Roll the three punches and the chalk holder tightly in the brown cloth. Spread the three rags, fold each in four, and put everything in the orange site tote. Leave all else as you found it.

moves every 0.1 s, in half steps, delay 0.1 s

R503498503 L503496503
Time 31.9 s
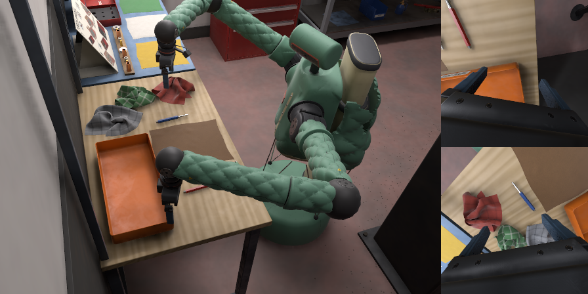C546 R457746581500600500492500400110e501711698 L473762431500600500492500400110e598723416

B499500505
B497500517
B494500533
B491500548
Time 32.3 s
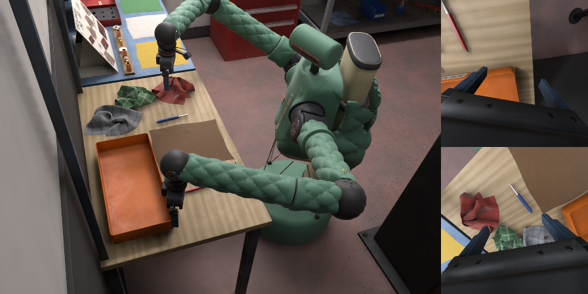C546 R458746576500600500495500400110e499711695 L479762426500600500495500400110e603723415

B489499560
L504496501 B488499567
B488499571
B488499568
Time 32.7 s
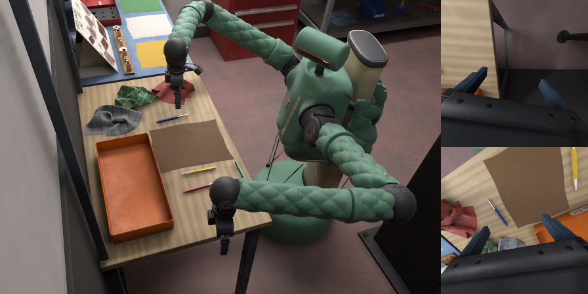C546 R470746546500600500513500401110e490711673 L517762402500600500513500401110e638723414

B489500562
R500496503 B491500550
B494500535
B497500518
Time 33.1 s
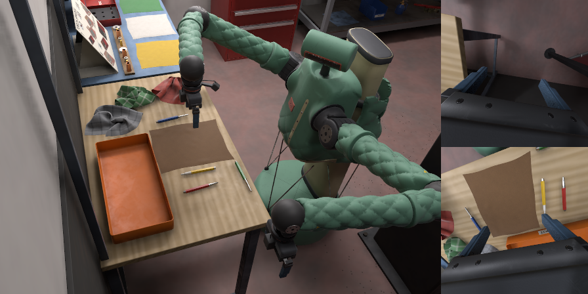C546 R485745521500600500529500404110e484711648 L555762387500600500529500404110e674723418

hold
hold
hold
hold
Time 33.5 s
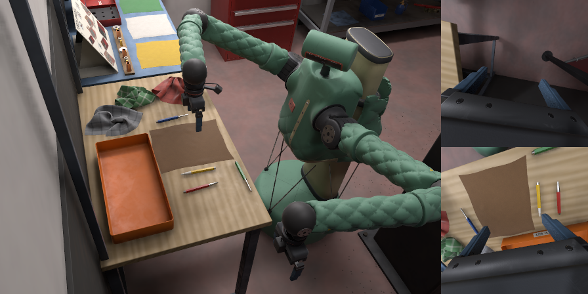C546 R486746518500600500530500405110e483711643 L559762386500600500530500405110e680723419

hold
hold
hold
B500500500
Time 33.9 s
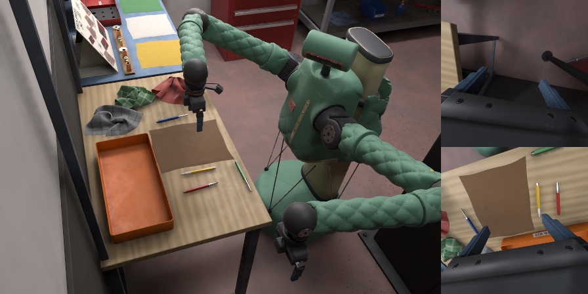C546 R487745518500600500530500405110e483711643 L559762386500600500530500405110e680723419

L503494503
L503492503
R503498503e495502488 L503488503e488494495
Re495498488 L503486503e488490495
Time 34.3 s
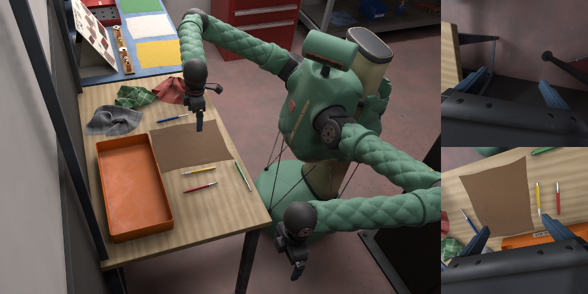C546 R487745518500600500530500405110e483711643 L559762386500600500530500405110e680723419

Re494496489 L503484503e488486495
L500482503e488486495
Re494496489 L500478503e487484496
Re494496489 L503476503e488482495
